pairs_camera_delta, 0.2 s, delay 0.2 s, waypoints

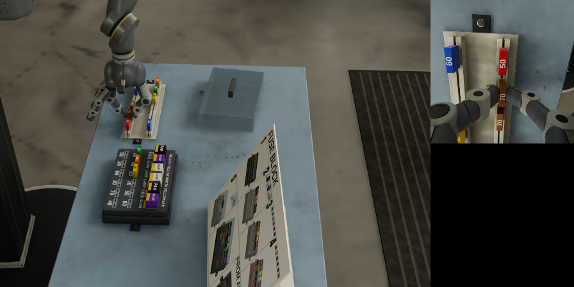R -245 -93 1882, 0 77 64, -100 -3 4, 2, tips 0 -14 175, 30 105 171, 0 12 177, -30 105 171. Camera 2027, 0 -77 -64

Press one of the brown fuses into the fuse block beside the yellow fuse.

position x=+1 y=-37 z=-40 rotation rx=+0.3 ry=+0.0 rz=-0.1 grip=-2 thumb thumb_x=+0 thumb_y=+20 thumb_z=-10 index index_x=+0 index_y=-8 index_z=+4 middle middle_x=+0 middle_y=-32 middle_z=-18 ring ring_x=+0 ring_y=-7 ring_z=+4
